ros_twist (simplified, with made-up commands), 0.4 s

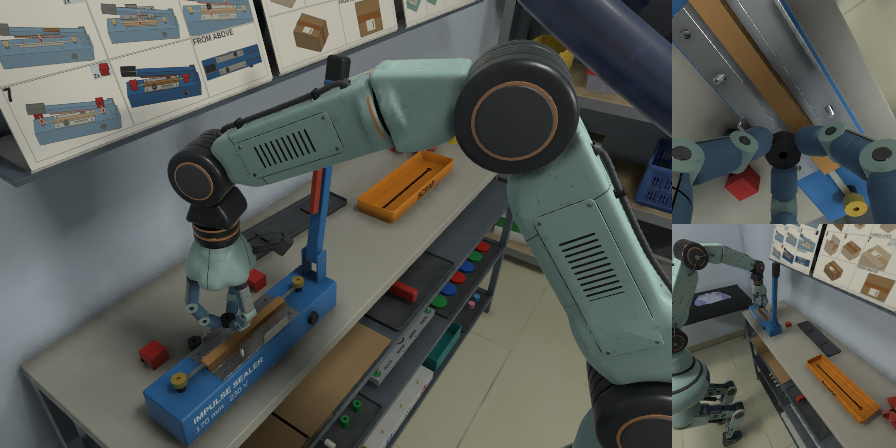R 484 151 952, 2 1 -100, -42 91 0, 17, tips 0 -17 146, 14 8 146, -14 8 146. Base. Camera 50 498 1489, 47 -68 -57, -82 -58 1

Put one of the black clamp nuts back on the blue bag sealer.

twist: {linear: {x: -0.072, y: 0.023, z: -0.033}, angular: {x: -0.02, y: 0.01, z: 0.51}}
gripper: {position: 0.002}
thumb: {thumb_x: 0.000, thumb_y: 0.000, thumb_z: 0.000}
index: {index_x: 0.000, index_y: 0.000, index_z: 0.000}
middle: {middle_x: 0.000, middle_y: 0.000, middle_z: 0.000}
cmd_vel: {linear: {x: 0.000, y: 0.000}, angular: {z: 0.000}}
